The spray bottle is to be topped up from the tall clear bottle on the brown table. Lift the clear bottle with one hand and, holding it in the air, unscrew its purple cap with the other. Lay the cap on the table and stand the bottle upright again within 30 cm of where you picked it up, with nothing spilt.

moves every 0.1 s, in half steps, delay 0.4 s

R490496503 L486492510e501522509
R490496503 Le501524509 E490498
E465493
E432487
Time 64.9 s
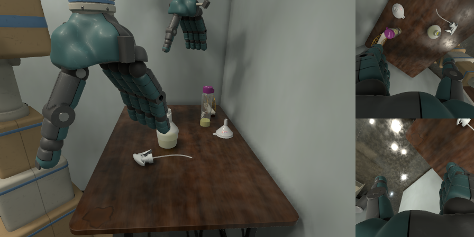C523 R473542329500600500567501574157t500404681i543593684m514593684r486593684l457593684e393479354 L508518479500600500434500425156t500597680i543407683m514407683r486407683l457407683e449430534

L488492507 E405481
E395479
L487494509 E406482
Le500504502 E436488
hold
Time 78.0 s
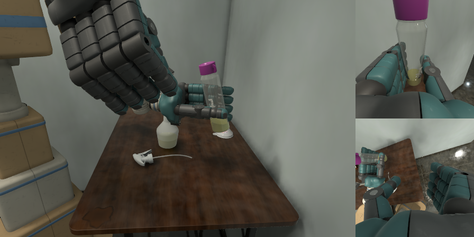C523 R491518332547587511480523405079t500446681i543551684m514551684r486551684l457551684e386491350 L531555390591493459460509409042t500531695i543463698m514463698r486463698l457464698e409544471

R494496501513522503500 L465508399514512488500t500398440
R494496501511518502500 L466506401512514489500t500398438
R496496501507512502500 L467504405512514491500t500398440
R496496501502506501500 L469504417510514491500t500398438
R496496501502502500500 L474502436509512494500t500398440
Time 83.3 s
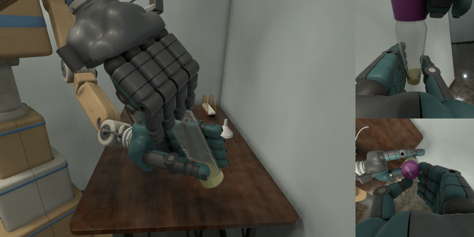C523 R496534330549587505569465437009t500484673i543518682m514518682r486518682l457518682e386494353 L514560339579486441446530421042t500531695i543463698m514463698r486463698l457463698e414535438

R491506521449406494500r500488496 Lt500398438
R488510517449404494500t500512496i500487496m500488496l500487496 Lt500398440
R485512506447406494500t500509497i500489497m500489497r500489497l500489497 Lt500398438
R483512498445408495500i500489497m500490497r500490497l500489497 Lt500398440
R482514492445408495500t500505499m500489497r500489497 Lt500397438
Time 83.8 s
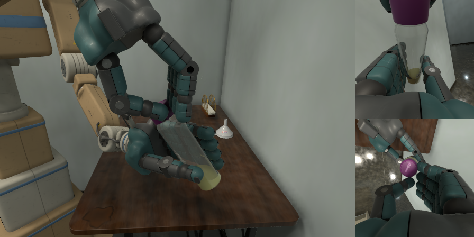C523 R498531332550586506582450528005t500485675i543516683m514516683r486516683l457516683e387493353 L511562339577482439447534422042t500531695i543464698m514464698r486463698l457464698e415534438

R481516488445408495500t500506498i500489496m500489496r500489496l500489496 Lt500398440
R480514484443410495500i500488496m500488496r500488496l500488496 Lt500397438
R481514480443410493500t500506498 Lt500397440
R482512478443410493500i500488496l500488496 Lt500396438
R484510475443410493500t500507497i500488495m500488495r500488495l500488495 Lt500397440
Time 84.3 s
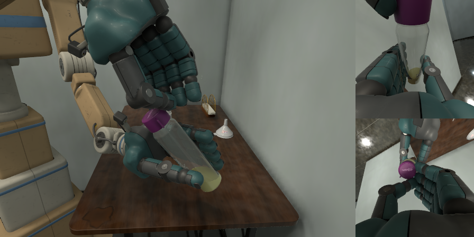C523 R499530336551586509523477595000t500495672i543510683m514510682r486510682l457510682e387493355 L511562336579484441451542424042t500532695i543464698m514464698r486464698l457464698e415533435

R487508472449420492500t500502500i500493497m500493497r500493497l500493497 Lt500395438
R489508470459438493500t500483505i500509500m500509500r500509500l500511500 Lt500396440
R489508470472462496500t500470508i500526501m500526501r500526501l500529501 Lt500395438
R489506472485484497500t500461508i500532501m500532501r500532501 Lt500396440
R489506474494498499500t500457507i500526500m500525500r500525500l500520500 Lt500395438
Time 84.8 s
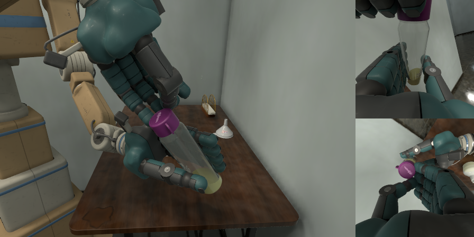C523 R498531338549586510444523580000t500496672i543509683m514509683r486509683l457509683e387493355 L513563335581490443452543424042t500534695i543466698m514466698r486466698l457466698e414532434

Rt500455505m500514499r500514499l500514499 Lt500396440i500563479m500563479r500563479l500563479
Rt500456502 Lt500395438
Rt500460501 Lt500396440
Rt500465499 Lt500394438
R493502481t500471499 Lt500395440
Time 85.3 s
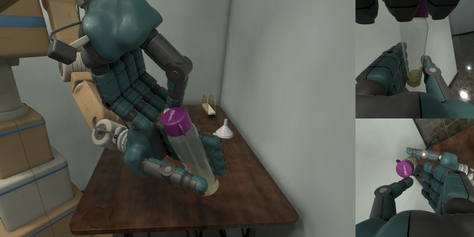C523 R497531337550586509424539552033t500478677i543537684m514537684r486537684l457537684e387494355 L513563335581493441448539424042t500534695i543466698m514466698r486466698l457466698e414533435

Lt500394438
Rt500481499 Lt500395440
Rt500485499 Lt500394438
Rt500488500 Lt500395440
Rt500490500 Lt500394438
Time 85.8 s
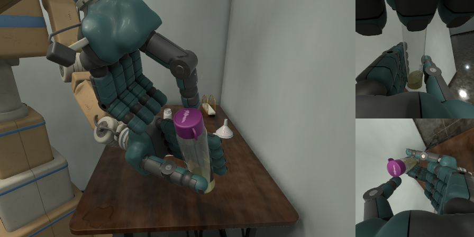C523 R497532336550586509423539551070t500447679i543543683m514543683r486543683l457543683e387495355 L513562335579494440446540426041t500535695i543468697m514468697r486468697l457468697e414534436

Rt500492501 Lt500395440
Rt500493501 Lt500394438
Rt500494501 Lt500395440
Rt500495501 Lt500394438
Rt500495501 Lt500395440
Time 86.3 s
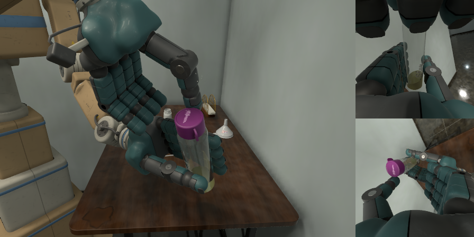C523 R497532336549586509423539550073t500444680i543543683m514543683r486543683l457543683e387495355 L513562335579494439446540426041t500535695i543468697m514468697r486468697l457468697e414534437

R494500483507516502500t500495501 Lt500394438
R494500483515534504500t500495501 Lt500395440
R494502483529556507500 Lt500394438
R491504482544580510500t500494501 Lt500394440
R487506479554598511500 Lt500393438i500560480m500560480r500560480
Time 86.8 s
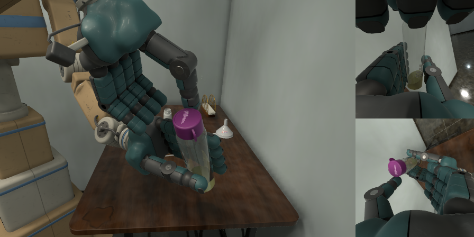C523 R497532336550586509423539550068t500449681i543543683m514543683r486543683l457543683e387495355 L513562335579493439447542426041t500535695i543468697m514468697r486468697l457468697e414534437

R484510475557606515500 Lt500394440l500560480
R479516472558608517500 Lt500392438
R474522471560608518500 Lt500392440
R471528472560608518500t500484500 Lt500391438l500558480
R469532475561608520500t500480501 Lt500391440
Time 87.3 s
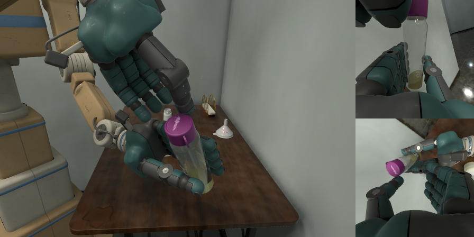C523 R499530337551585509458515589062t500455681i543543683m514543683r486543683l457543683e387493355 L512563335579492439449547428042t500537695i543469697m514469697r486469697l457469697e413534436

R468534479561606520500t500474501 Lt500390438
R469534481562606520500t500469502 Lt500391440m500556481
R474536486562604516500t500464502 Lt500390438l500557481
R477538489562602516500t500460503 Lt500391440i500556481r500556481
R487530499561598512500t500462501 Lt500390438
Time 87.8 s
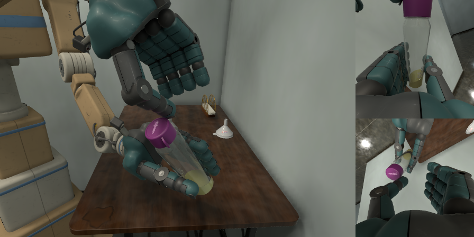C523 R500528336553585508543465583048t500469678i543543683m514543683r486543683l457543683e388492355 L510565336577487438451551429042t500539695i543471697m514472697r486471697l457471697e414534436

R496500501558598509500t500496501 Lt500391440l500557481
R492496500556598509500t500512500 Lt500391438
R489498497554598510500t500517500m500499500r500499500l500499500 Lt500391440
R485502491554598511500t500514500r500498500 Lt500390438
R486504495558598511500l500497500 Lt500391440
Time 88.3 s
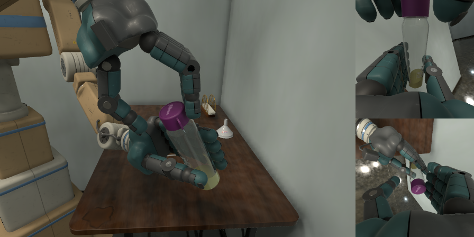C523 R497533334549587508587451492078t500439680i543543683m514543683r486543683l457543683e387494354 L513561337579486440449541424042t500538695i543471697m514471697r486471697l457471697e415533437

R487504499558598511500r500496500l500497500 Lt500391438
R484506500559600512500r500495500 Lt500391440
R486506503558598511500 Lt500391438
R488504503556596511500 Lt500391440
R487506505559598512500m500498500 Lt500391438
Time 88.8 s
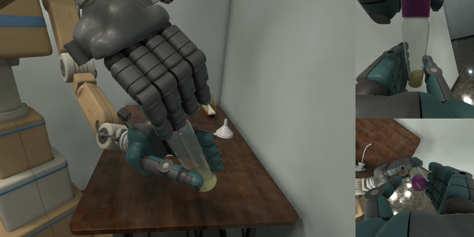C523 R498531334550586508543483411069t500451680i543546684m514546684r486546684l457546684e387493354 L512562337578486439448541425042t500538695i543471697m514471697r486471697l457471697e414534437

R493496504556598509500r500499500 Lt500391440
R494492499556596509500t500505500i500496500m500496500r500496500l500496500 Lt500391438
R494494499556594509500t500506499i500498500m500498500r500498500l500498500 Lt500391440
R494494499549586509500t500502500 Lt500391438
R494496501537568507500t500505500i500495500m500495500r500495500l500495500 Lt500391440
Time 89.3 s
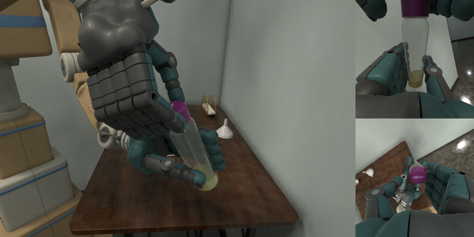C523 R497533334549587508455533417065t500453681i543543684m514543684r486543684l457543684e387494354 L513561337578486439448538424042t500538695i543471697m514471697r486471697l457471697e415534437

R494496501523542503500t500505500 Lt500391438m500556481l500556481
R494496499511520502500t500501500i500495500m500495500r500495500l500495500 Lt500391440
R493498498t500499500i500494500m500494500r500494500l500494500 Lt500391438
Ri500494500m500494500r500494500l500494500 Lt500391440
Ri500494500m500494500r500494500l500494500 Lt500391438m500556482
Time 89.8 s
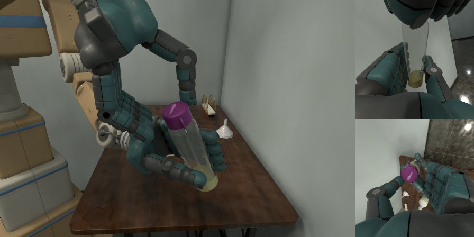C523 R496532334549587508413549494058t500456680i543541684m514541684r486541684l457541684e387494354 L513561337579488440448538424042t500538695i543471697m514471697r486471697l457471697e414534437

Ri500494500m500494500r500494500l500494500 Lt500391440i500556482
Ri500494500m500494500r500494500l500494500 Lt500391438r500556482
Ri500494500m500494500r500494500l500494500 Lt500391440
Ri500495500m500495500r500495500l500495500 Lt500391438
Ri500495500m500495500r500495500l500495500 Lt500392440
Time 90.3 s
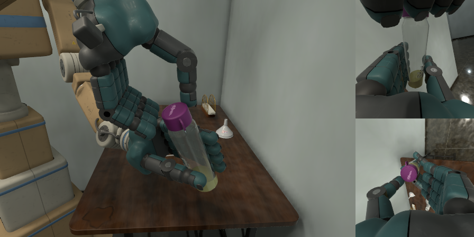C523 R497532334549587508413549504050t500457680i543532684m514532684r486532684l457532684e387494354 L513561337579488440448539424042t500538695i543471697m514471697r486471697l457471697e414534437

Ri500495500m500495500r500495500l500495500 Lt500391438i500557481r500557481
Ri500495500m500495500r500495500l500495500 Lt500392440m500557481l500557481
Ri500495500m500495500r500495500l500495500 Lt500391438
Ri500495500m500495500r500495500l500495500 Lt500392440
R494496499493490498500i500495500m500495500r500495500l500495500 Lt500391438
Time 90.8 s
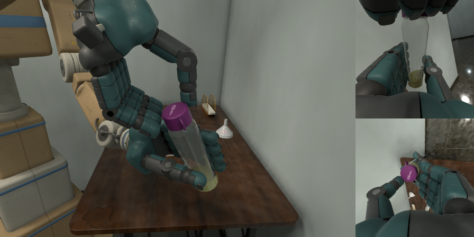C523 R497532334549587508413549504042t500456680i543524684m514524684r486524684l457524684e387494354 L513561337579488440448539424042t500538695i543470697m514470697r486470697l457470697e414534437

R494496499485472496500i500495500m500495500r500495500l500495500 Lt500392440
R494496499472450495500i500495500m500499500r500495500l500495500 Lt500391438l500558480
R496496499457426492500i500494500m500501500r500494500l500494500 Lt500392440i500558480r500558480
R496494499446408490500i500494500r500494500l500494500 Lt500391438m500558480
R498492500444402489500i500498499r500493499l500493499 Lt500392440
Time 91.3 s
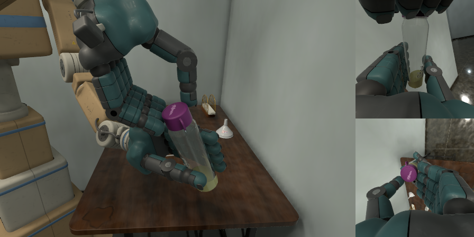C523 R496532334549587508413549501035t500456680i543517684m514517684r486517684l457517684e387494354 L513561337579488440448539424042t500538695i543470697m514470697r486470697l457470697e414534437

R501490504444402489500t500504499i500496498m500496498r500496498l500496498 Lt500391438
R502488508444400489500t500515497i500491496m500491496r500491496l500491496 Lt500392440
R505486511446398489500t500525493i500486494m500486494r500486494l500486494 Lt500391438
R506484517445396487500t500526492i500484494m500484494r500484494l500484494 Lt500392440
R508482525445394487500t500522493i500483494m500483494r500483494l500483494 Lt500392438
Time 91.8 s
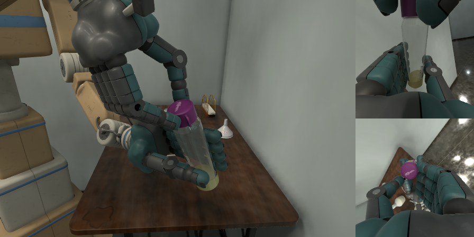C523 R495533333548587507439539431033t500456680i543515685m514515685r486515685l457515685e386495354 L514561337580489441448536423042t500538695i543470697m514470697r486470697l457470697e414534437

R510482533446392489500t500513496 Lt500393440
R511482538446392489500t500506499 Lt500393438
R511484545446388489500t500506499i500484495m500484495r500484495l500484495 Lt500395440
R511486553448386490500i500483495m500483495r500483495l500483495 Lt500395438
R512490557449384492500i500485495m500485495r500485495l500485495 Lt500397440
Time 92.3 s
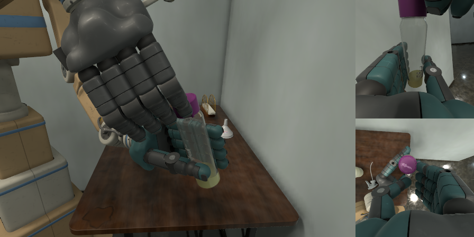C523 R494534329548587505519495402006t500480674i543512684m514512684r486512684l457512684e385495353 L515560340580486441446527420042t500536695i543468697m514468697r486468697l457468697e414535439

R498510527443392495500t500505499i500490497m500490497r500490497l500490497 Lt500396438
R495516528445394495500 Lt500397440
R492518525445396495500 Lt500396438
R488520519446398497500t500506498i500492496r500492496 Lt500397440
R487522514444400497500 Lt500396438
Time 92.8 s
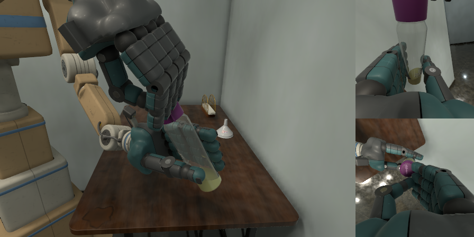C523 R496529330551586505582454467000t500486673i543501682m514501682r486501682l457501682e386494353 L512563340577484439446533423042t500533695i543466698m514466698r486466698l457466698e415534439

R483526508442400498500l500491496 Lt500396440
R482526502441400496500m500491496 Lt500396438
R481526496441402496500 Lt500396440
R481524490441404496500 Lt500395438
R480524486439402496500 Lt500396440
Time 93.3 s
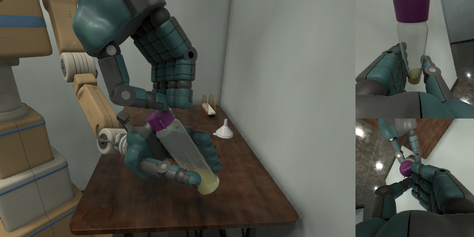C523 R498528333552585507562457565000t500486673i543501682m514501682r486501682l457501682e387493354 L510564338577483439448538424042t500533695i543466698m514466698r486466698l457466698e415533437

R482520484437402495500 Lt500395438
R483518481438404492500 Lt500396440
R487514479444414491500 Lt500395438
R488510478455432494500t500502500i500493497m500493497r500493497l500493497 Lt500396440
R491508480468456495500t500497502i500495498m500495498r500495498l500495498 Lt500395438
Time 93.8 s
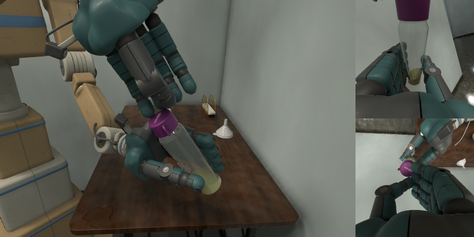C523 R497528336550586510480500598000t500486673i543501682m514501682r486501682l457501682e387493354 L512564337580487441452545425042t500534695i543466698m514466698r486466698l457466698e415533435

R493508479481480498500t500492503i500498499m500498499r500498499l500498499 Lt500396440
Rt500487504i500499500m500501500r500501500l500499500 Lt500395438
Rt500484505i500501501m500502501r500502501l500502501 Lt500396440
Rt500490503i500499500m500499500r500499500l500499500 Lt500395438
Rt500505499i500494498m500494498r500494498l500494498 Lt500396440
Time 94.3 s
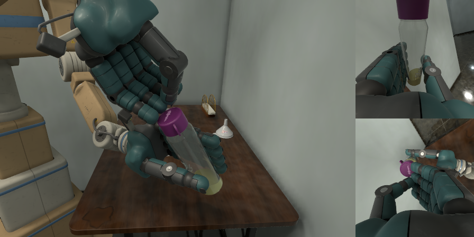C523 R496529336549586510425536556000t500486674i543501682m514501682r486501682l457500682e386494355 L513563335581492442450542424042t500534695i543466698m514466698r486466698l457466698e414533435

Rt500518493i500489495m500489495r500489495l500489495 Lt500395438
Rt500520492m500489495 Lt500396440
Lt500395438
Rt500509496 Lt500396440
Rt500508497i500494497m500494497r500494497l500494497 Lt500395438
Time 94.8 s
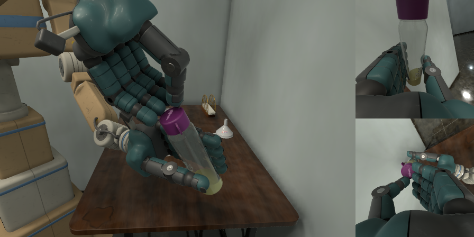C523 R495529335549587509424537554004t500473678i543503683m514503683r486503683l457503683e386494354 L514563336581492442449541424042t500534695i543466698m514466698r486466698l457466698e414533436

Rt500498500i500506500m500506500r500506500l500506500 Lt500396440
Rt500480505i500529503m500526503r500526503l500529503 Lt500395438
Rt500470506i500543502m500543503r500543503l500543502 Lt500396440
Rt500468505i500535501m500537501r500534501l500535501 Lt500396438
R496506501500498498500t500476503m500526499r500521500 Lt500396440
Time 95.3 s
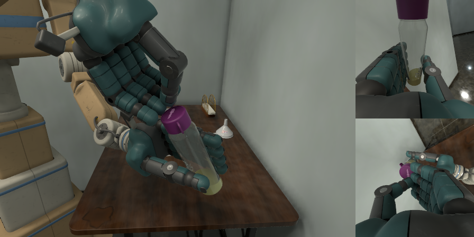C523 R495529335549587509424537554000t500484675i543499682m514499682r486499682l457499682e386494354 L514563336581493442449540424042t500534695i543466698m514466698r486466698l457466698e414533436

R496502501t500482501i500513499m500515499r500513499l500513499 Lt500396438
Rt500487500m500508499 Lt500396440
Rt500494500m500505500 Lt500396438
Rt500499500 Lt500396440
Lt500396438
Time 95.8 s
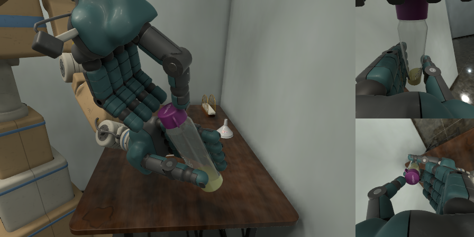C523 R495530333549587507424539553056t500458680i543540684m514540684r486540684l457540684e386495354 L513561337580489440448538424041t500533695i543466698m514466698r486466698l457466698e414534437

Lt500396440
Lt500396438
Lt500396440
Lt500396438
R494496501502502501500 Lt500396440
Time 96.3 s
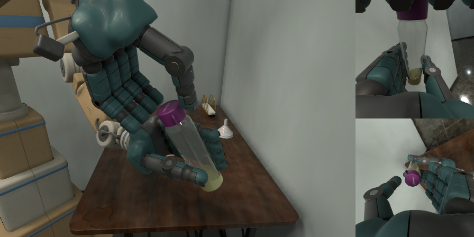C523 R495530333549587507424539553073t500448680i543547684m514547684r486547684l457547684e386495354 L513561337579488440448538423041t500533695i543466698m514466698r486466698l457466698e414534437

R496496501513518503500 Lt500396438
R498498499524540504500 Lt500396440
R498500499538564505500 Lt500396438
R500498500549582509500 Lt500396440
R498498499554590511500 Lt501396438
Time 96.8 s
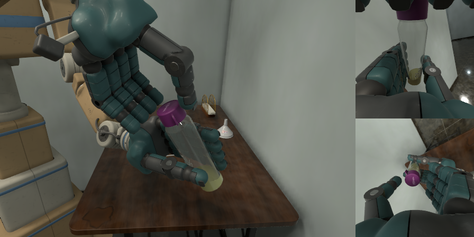C523 R495530333549587508425538553072t500449680i543547684m514547684r486547684l457547684e386494354 L513561337579488440448538423041t500533695i543466698m514466698r486466698l457466698e414534437

R498498499554592511500 Lt500396440
R498500500554592511500 Lt501396438
R498500500554592511500 Lt501396440
R498498500554592511500 Lt501396438
R496498501554594511500 Lt501396440
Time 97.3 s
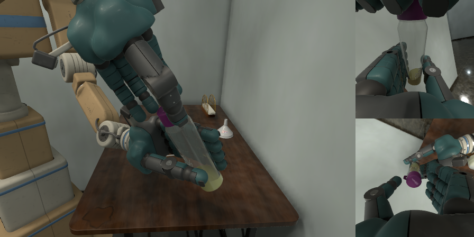C523 R496531333549587510470506595072t500449680i543547684m514547684r486547684l457547684e387492352 L513561337579488440448538423041t500533695i543466698m514466698r486466698l457466698e414534437

R495500503552594512500 Lt501396438
R495500503552592512500 Lt501396440
R497500503552592512500 Lt501396438
R496498501552592512500 Lt501397440
R497498503552592512500 Lt501396438
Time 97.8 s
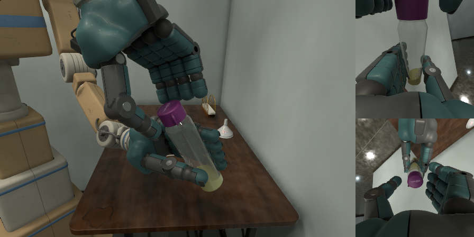C523 R497532332549587511554460574072t500449680i543547684m514547684r486547684l457547684e387490352 L513561337579488440448538423041t500533695i543466698m514466698r486466698l457466698e414534437

R497498503552592512500 Lt501397440
R495500503552592512500 Lt501396438
R494500501552594512500t500503500i500497500m500497500r500497500l500497500 Lt501397440
R494500501552594512500i500499500m500499500r500499500l500499500 Lt501396438
R497500503550590510500t500508500i500496500m500496500r500496500l500496500 Lt501397440
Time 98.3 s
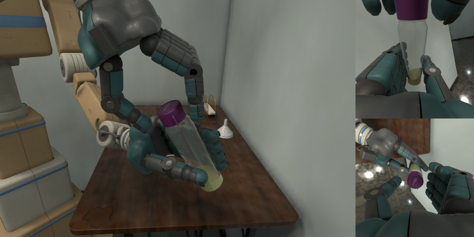C523 R498533333549587511587453484072t500449680i543547684m514547684r486547684l457547684e388490352 L513561337579488440448538423041t500533695i543466698m514466698r486466698l457466698e414534437

R497500503541574508500t500501500i500499500m500499500r500499500l500499500 Lt501396438
R495500503530552505500t500507499i500496499m500496499r500496499l500496499 Lt501397440
R495496503517528502500t500499500i500500499m500500499r500500499l500500499 Lt501396438
Rt500499500i500501500m500501500r500501500l500501500 Lt501397440
R494494501t500498500i500501500m500501500r500501500l500501500 Lt501396438
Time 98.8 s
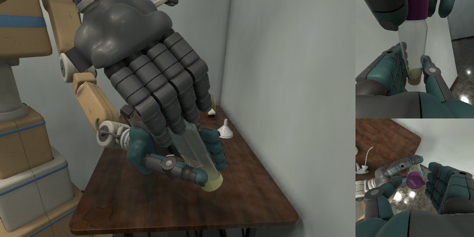C523 R498533333548587511539489409069t500451680i543545684m514545684r486545684l457545684e388490352 L513561337579488440448538423041t500533695i543466698m514466698r486466698l457466698e414534437

Lt501397440
Lt501396438
Lt501397440
R494496501498498500500t500505500i500496500m500496500r500496500l500496500 Lt501396438
R494496501496494499500 Lt501397440
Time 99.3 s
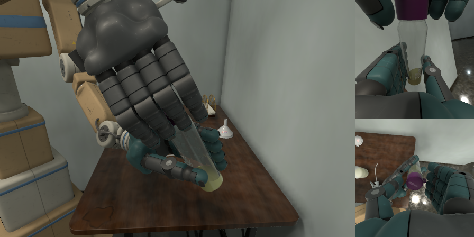C523 R499534333549587511516504401065t500453680i543544683m514544683r486544683l457544683e388490352 L513561337579488440448538423041t500533695i543466698m514466698r486466698l457466698e414534437

R496496501496494499500i500496500m500496500r500496500l500496500 Lt501396438
Rt500505500i500496500m500496500r500496500l500496500 Lt501397440
R494496501500498500500t500505500i500496500m500496500r500496500l500496500 Lt501396438
R492496502t500505500i500496500m500496500r500496500l500496500 Lt501397440
Rt500505500i500496500m500496500r500496500l500496500 Lt501396438
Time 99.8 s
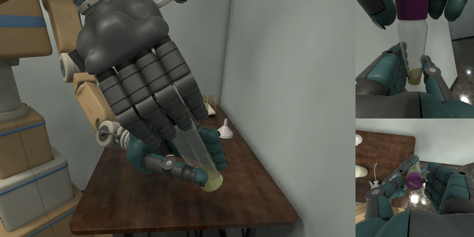C523 R499534333549587511518502402061t500455680i543542683m514542683r486542683l457542683e388489352 L513561337579488440448538423041t500533695i543466698m514466698r486466698l457466698e414534437

Rt500505500i500496500m500496500r500496500l500496500 Lt501397440
Rt500505500i500496500m500496500r500496500l500496500 Lt501396438
Rt500505500i500496500m500496500r500496500l500496500 Lt501397440
Rt500499500i500496500m500496500r500496500l500496500 Lt501396438
Rt500499500i500496500m500496500r500496500l500496500 Lt501397440
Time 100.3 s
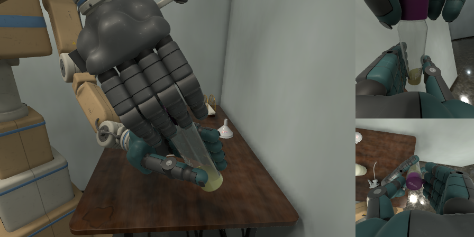C523 R499534333548587511520501402051t500460680i543537683m514537683r486537683l457537683e388489352 L513561337579488440448538423041t500533695i543466698m514466698r486466698l457466698e414534437

Ri500496500m500496500r500496500l500496500 Lt501396438
Ri500496500m500496500r500496500l500496500 Lt501397440
Ri500496500m500496500r500496500l500496500 Lt501396438
Ri500496500m500501500r500496500l500496500 Lt501397440i499563480
Ri500496500r500501500l500496500 Lt501396438i499563480m499563480
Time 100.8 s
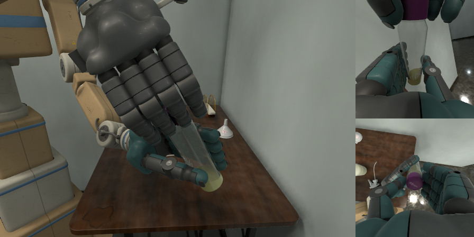C523 R499534333548587511520501402042t500463680i543531683m514531683r486531683l457531683e388489352 L513561337579488440448538424041t500533695i543466698m514466698r486466698l457466698e414534437

Ri500496500l500496500 Lt501397440i499563480m499563480
Rm500503500 Lt501396438i499563480m499563480
Lt501397440i499563480m499563480
R495496503500498498500i500495500l500495500 Lt501396438i499563480m499563480l501563480
R497494505498494499500 Lt501397440i499563480m499563480l501563480
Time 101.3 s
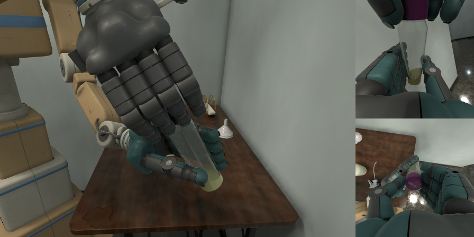C523 R499534333548587511519501402040t500462680i543527683m514527683r486527683l457527683e388489352 L513561337579488440448538423041t500533695i543466698m514466698r486466698l457466698e414534437

R499492506493488498500 Lt501396438i499563480m499563480l501563480
R501490506489484497500t500505499i500498500m500498500r500498500l500498500 Lt501397440
R499492506487478497500t500516496i500494498m500494498r500494498l500494498 Lt501396438
R496492507485470496500t500525492i500490497m500490497r500490497l500490497 Lt501397440
R495492505482466494500t500527490i500489496m500488496r500488496l500489496 Lt501396438
R493492506480464495500t500527491i500488497l500488497 Lt501396440
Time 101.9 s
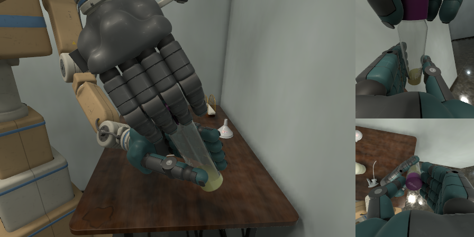C523 R499534333549587511524499403040t500462680i543527684m514527684r486527684l457527684e389488352 L513561337579488440448537423041t500533695i543466698m514466698r486466698l457466698e414534437

R494492508480462495500m500487496r500488496 Lt501396438
R494494508478460495500t500525492 Lt501396440
R493494506480460495500 Lt501396438i499563480
R493494506480462495500 Lt501396440i499563480m499563480
R493494506485470496500 Lt501396438i499563480m499563480l501563480
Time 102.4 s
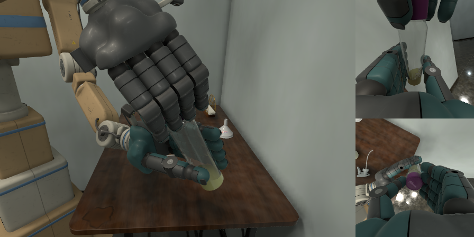C523 R500533333549587510545485412036t500465679i543526683m514526683r486526683l457526683e389488352 L514561338580487442449536422041t500533695i543466698m514466698r486466698l457466698e414534437

R493494506 Lt501397440i499563480m499563480l501563480
Lt501396438i499563480m499563480l501563480
Lt501397440i499563480m499563480l501563480
Lt501396438i499563480m499563480l501563480
R493494504493488498500 Lt501397440i499563480m499563480r501563480l501563480
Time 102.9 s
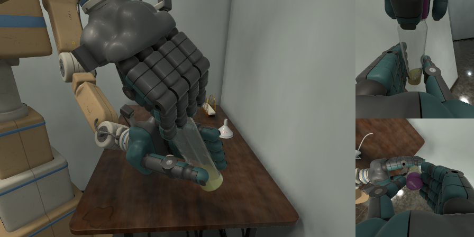C523 R499534333548587510567471431035t500465679i543526683m514526683r486526683l457526683e389488353 L513561337580487442449536422041t500533695i543466698m514466698r486466698l457466698e414534437

R493496504485468496500 Lt501396438i499563480m499563480r501563480l501563480
R491496504474450494500 Lt501397440i499563480m499563480r501563480l501563480
R490496502465438492500 Lt501396438i499563479m499563479r501563479
R490496502458428490500 Lt501396440i499563479m499563479r501563479l501563479
R490496500454418489500 Lt501396438i499563479m499563479r501563479l501563479
